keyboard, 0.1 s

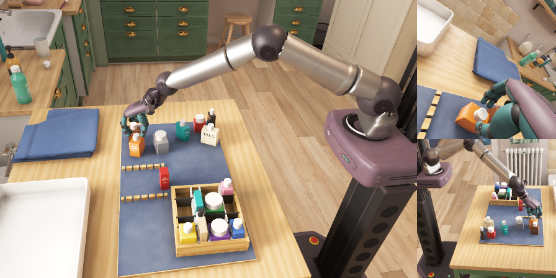R -212 770 977, 0 100 0, -99 0 17, 32, tips 15 23 125, 24 70 125, 6 71 126, -10 40 66, -21 39 60. Base. Camera 872, 4 63 78, 100 -6 0

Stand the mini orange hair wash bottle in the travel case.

> f1 x10 thumb 0 9 0 index 0 -8 0 middle 0 -9 0
